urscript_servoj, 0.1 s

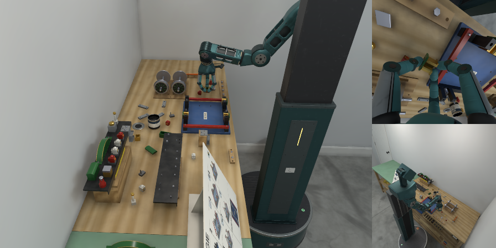R joints -82 25 74 -32 -100 -98, 171 424 71, -16 -3 -99, -98 11 15, 23, tips 0 -35 153, 13 8 150, -9 5 150. Torso joints 819. Base. Camera -1265 501 854, 81 2 -58, 3 -100 1
servoj([-1.4386, 0.4424, 1.2993, -0.5528, -1.7403, -1.7099])
rq_move(214)
set_thumb([0.000, -0.035, 0.153])
set_index([0.013, 0.008, 0.150])
set_middle([-0.009, 0.005, 0.150])
set_torso([0.819])
set_base([0.000, 0.000, 0.0000])

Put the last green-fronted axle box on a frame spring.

servoj([-1.5139, 0.4256, 1.3907, -0.6536, -1.7989, -1.7104])
rq_move(240)
set_thumb([0.000, -0.025, 0.150])
set_index([0.014, 0.006, 0.150])
set_middle([-0.005, -0.001, 0.149])
set_base([0.000, 0.000, 0.0001])
